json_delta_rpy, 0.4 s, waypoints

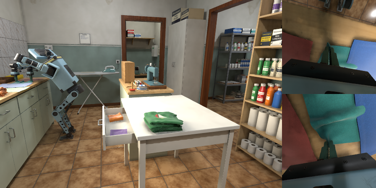R 591 -11 913, 0 0 -100, 14 99 0, 5. L 399 1 914, 0 0 -100, 1 100 0, 5. Base. Camera -594 2554 1291, -23 -94 -25, -97 23 1

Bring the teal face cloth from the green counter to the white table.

{"right": {"position": {"x": 12.5, "y": -46.0, "z": 94.6}, "rotation": {"roll": 0.1, "pitch": -0.2, "yaw": -18.4}, "grip": 0.05}, "left": {"position": {"x": 5.0, "y": 43.2, "z": 93.7}, "rotation": {"roll": 0.3, "pitch": -0.3, "yaw": -26.9}, "grip": 0.05}, "base": {"forward": -0.1, "left": 0.1, "turn_left": 0.0}}
